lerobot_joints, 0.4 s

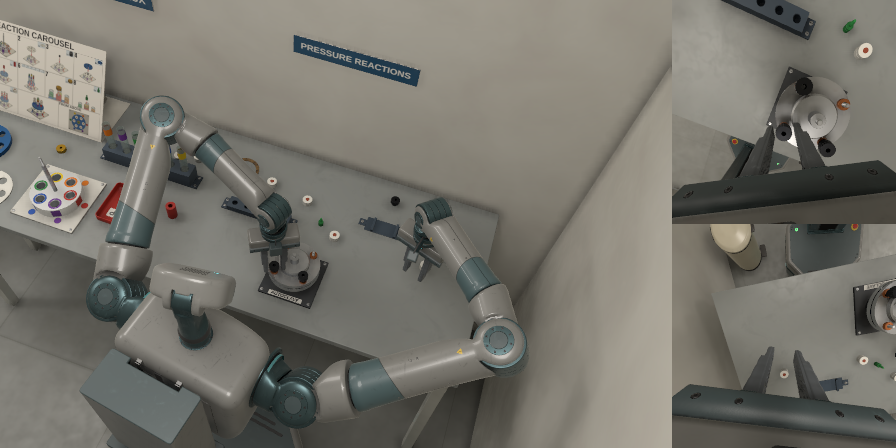R joints 131 53 -119 111 -67 86 62, 538 -322 201, 1 1 -100, 19 98 1, 36. L joints 118 19 -108 127 107 -69 140, 417 31 110, 0 1 -100, 63 -78 -1, 36. Torso joints 585. Base. Camera -333 -439 1623, 52 21 -83, 46 -89 6
{"right_j1.pos": 130.6, "right_j2.pos": 53.0, "right_j3.pos": -119.4, "right_j4.pos": 110.7, "right_j5.pos": -67.2, "right_j6.pos": 85.6, "right_j7.pos": 62.0, "right_grip.pos": 28, "left_j1.pos": 117.6, "left_j2.pos": 18.8, "left_j3.pos": -107.6, "left_j4.pos": 127.0, "left_j5.pos": 107.1, "left_j6.pos": -69.0, "left_j7.pos": 139.9, "left_grip.pos": 28, "t1.pos": 585.1, "forward.pos": 0.0, "left.pos": 0.0, "turn_left.pos": 0.0}

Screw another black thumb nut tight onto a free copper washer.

{"right_j1.pos": 130.6, "right_j2.pos": 52.9, "right_j3.pos": -119.3, "right_j4.pos": 110.6, "right_j5.pos": -67.2, "right_j6.pos": 85.7, "right_j7.pos": 62.0, "right_grip.pos": 28, "left_j1.pos": 116.4, "left_j2.pos": 19.2, "left_j3.pos": -106.2, "left_j4.pos": 127.2, "left_j5.pos": 106.4, "left_j6.pos": -70.2, "left_j7.pos": 130.0, "left_grip.pos": 8, "t1.pos": 584.8, "forward.pos": 0.0, "left.pos": -0.1, "turn_left.pos": 0.0}
